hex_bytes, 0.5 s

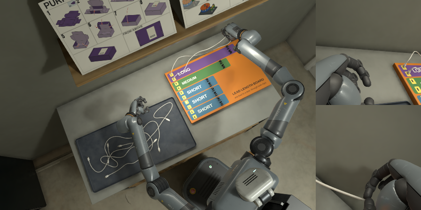R 336 1334 830, -12 96 24, -53 -27 80, 0, tips 17 37 108, 24 49 109, 6 45 63, -14 43 57. L -137 1392 418, 72 64 25, 46 -17 -87, 9, tips 17 -29 108, 26 -65 109, 6 -44 75, -13 -40 67. Base. Camera 1508, -5 96 29, 100 5 0

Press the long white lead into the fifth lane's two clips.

7F14E19EA848816517FEC800800800800800800800800800800800800800800800800800800E6A800800800800800800800800800800800800800800800
